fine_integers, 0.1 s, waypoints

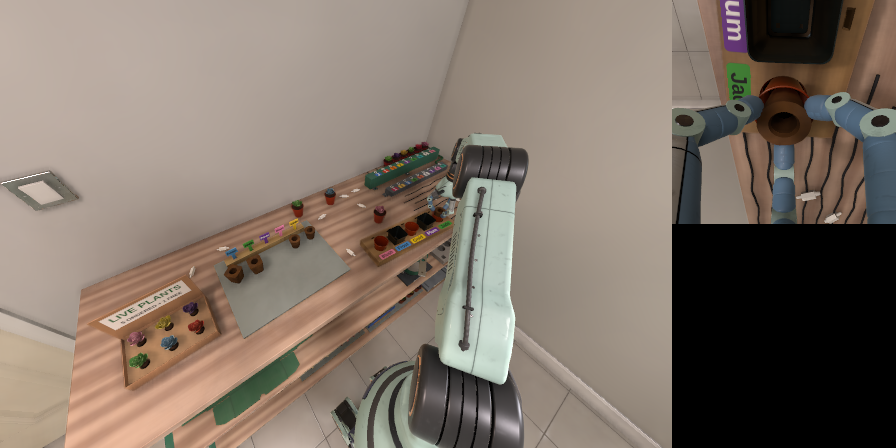R 359 -544 928, -1 0 -100, 88 -48 0, 37, tips 0 -26 147, 23 13 146, -23 13 146. Base. Head -33 46. Camera 39 166 1535, 58 -38 -72, -55 -84 0
35922,-54381,92834,-27052,-15961,119,3709,0,-2641,14657,2302,1326,14615,-2303,1343,14611,0,0,0,-5820,8068

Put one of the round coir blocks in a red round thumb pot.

35893,-54363,92932,-27156,-15820,-5,4206,0,-3000,14661,2628,1490,14626,-2617,1530,14620,-11,2,0,-5684,8074
